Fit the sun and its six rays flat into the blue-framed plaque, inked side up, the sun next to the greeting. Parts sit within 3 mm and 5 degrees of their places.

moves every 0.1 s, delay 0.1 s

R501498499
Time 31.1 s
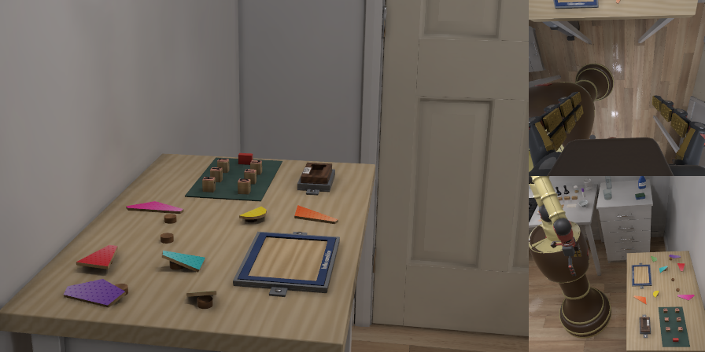C519 R608551560500600499517501599132e635413487

B503499500
B511495500
B520491500
B529488500
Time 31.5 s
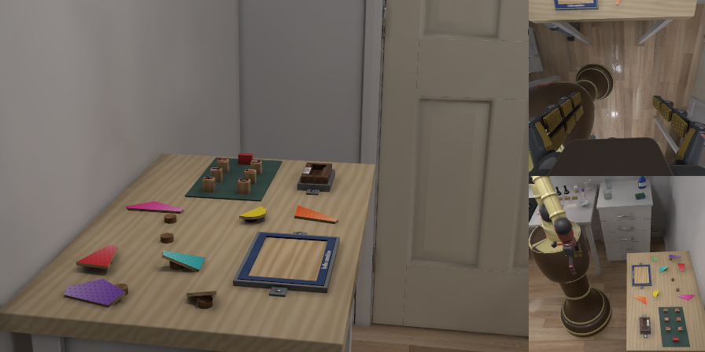C519 R606551561499600500517500599132e633413488

B535485500
B538484500
B536484500
B532486500
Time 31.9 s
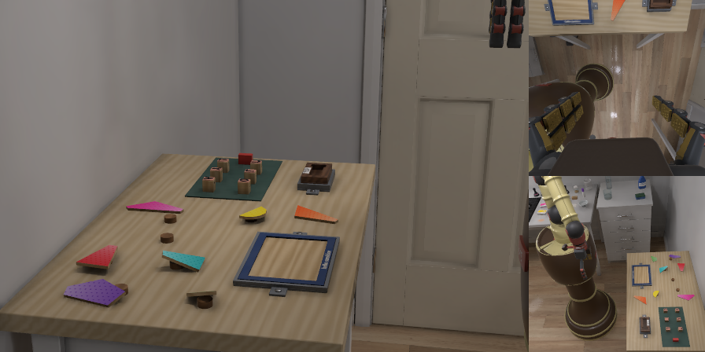C519 R591551571500600499517501599132e620413496

R504498497 B524489500
B515494500
hold
hold
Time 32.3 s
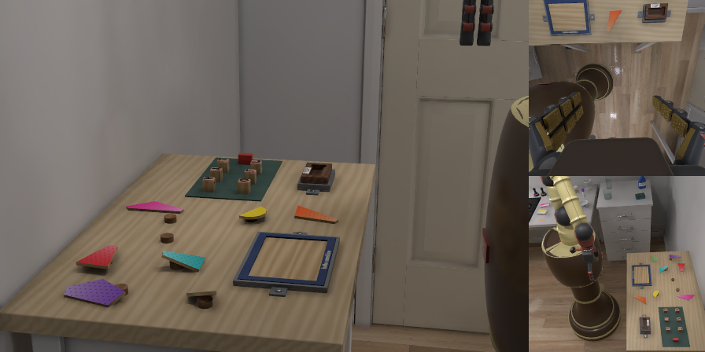C519 R584551576500600499517501599132e611413502

hold
hold
hold
hold
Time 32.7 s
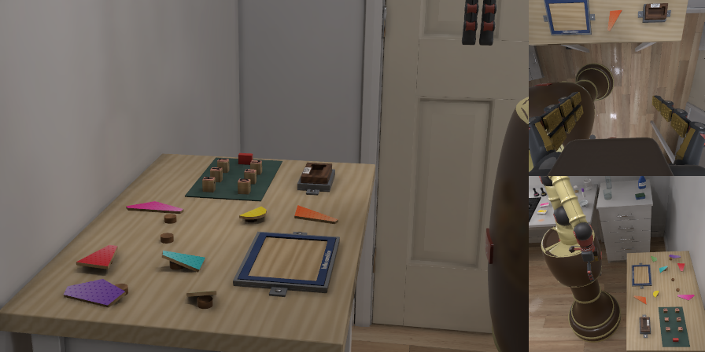C519 R584551576500600499517501599132e611413502

hold
hold
R499500497500499500460
R495502495499497500460
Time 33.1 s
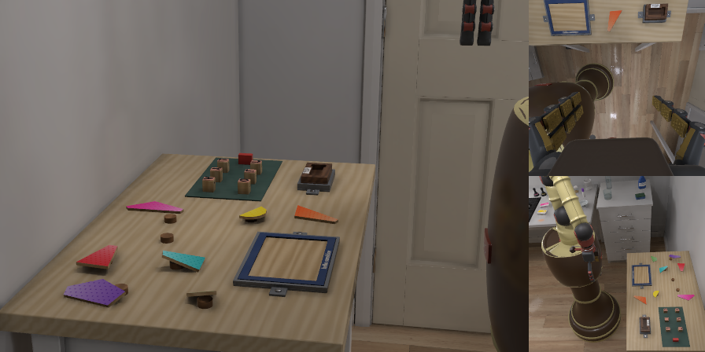C519 R584551576500600499517501599132e611413502

R485508489498492500460
R474515483497486500500
R462523476496480501460
R454527471495476502460
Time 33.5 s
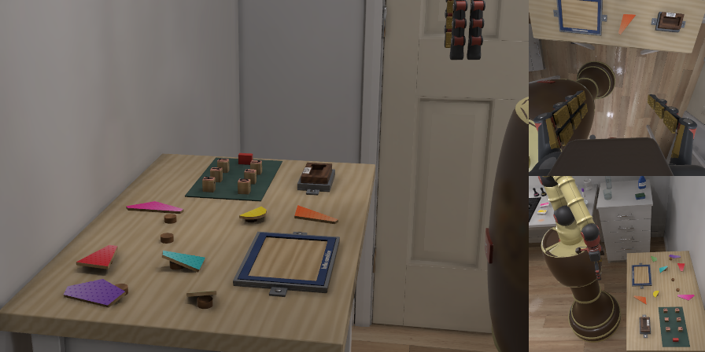C519 R577555572501600497505503600119e608414505

R450530467494474503460
R449531466494473503460
R448531467494473504460
R448530466493473505460
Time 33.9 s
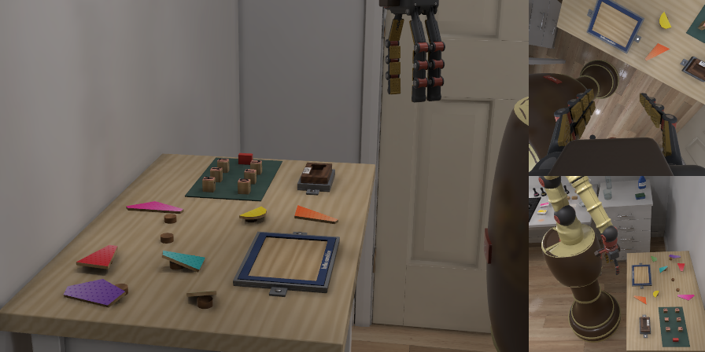C519 R554570558503599488464512593092e596419513

R449530466493473506460
R448530467493473507500
R448531467493473507462
R448531467493474508500
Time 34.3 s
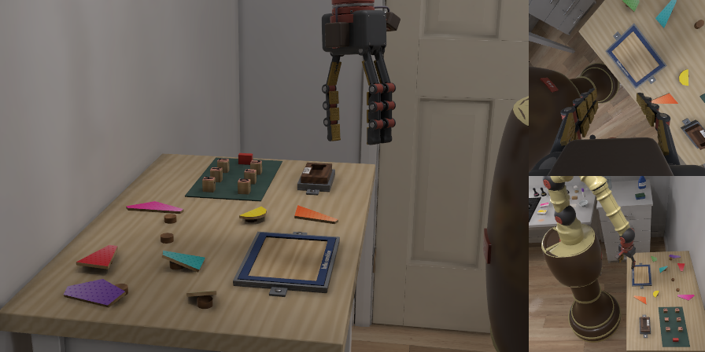C519 R531583544503598479430517570076e578429519

R448531466493474508500
R449531467493474509500
R448530467493474510500
R448530467493474510500
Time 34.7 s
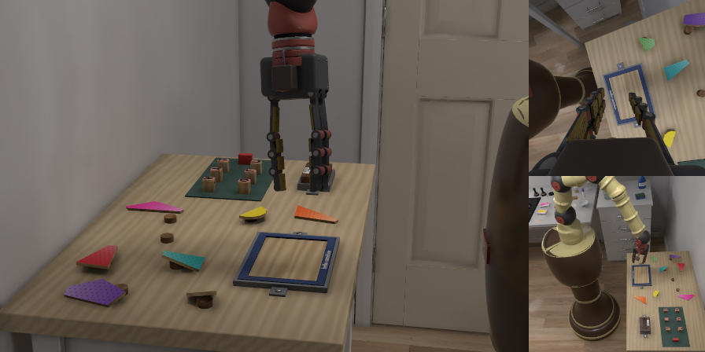C519 R509597530503596471408514537050e559442521

R448530468493475510500
R449530469493476511500
R455528471493478510500
R462525475494482509500
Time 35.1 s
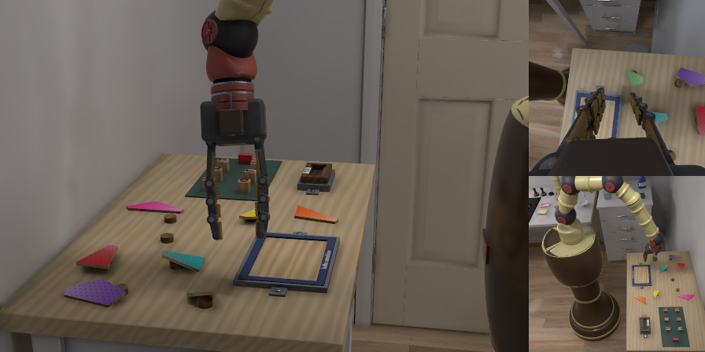C519 R487610516504593463400504500050e542458519

R475521481496488507500
R486516487498493505500
R495509493499497504500
R499504497
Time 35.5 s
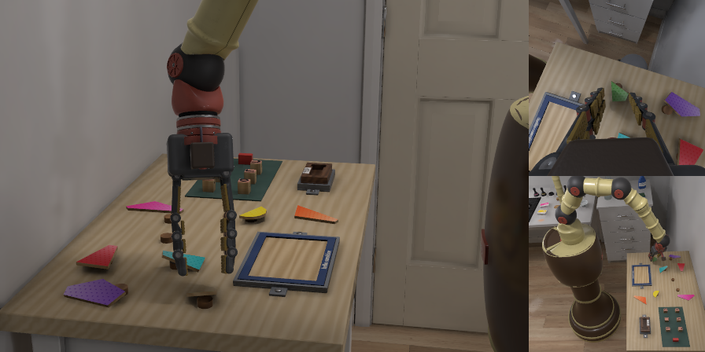C519 R477619508504591459401497483050e533470517

hold
hold
hold
hold
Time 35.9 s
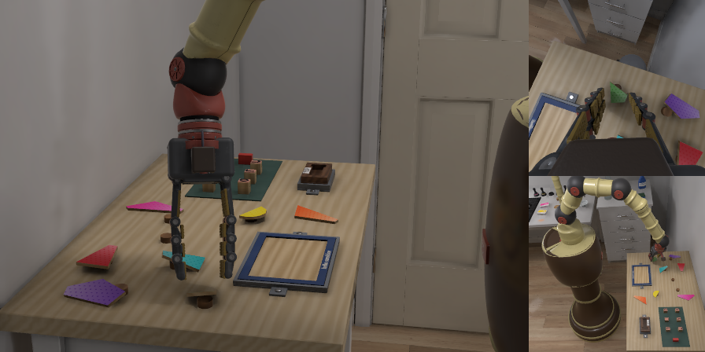C519 R477620508503591459402495483050e533471516

hold
R502497500
hold
hold
hold
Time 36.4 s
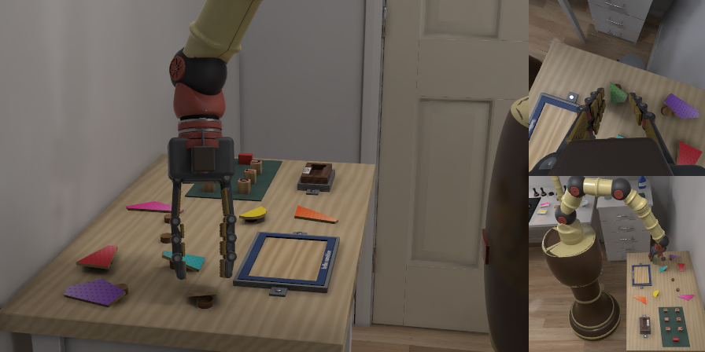C519 R477620508502591459402495483050e533471516

hold
hold
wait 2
R500499501499500498500
R498500502498500497500
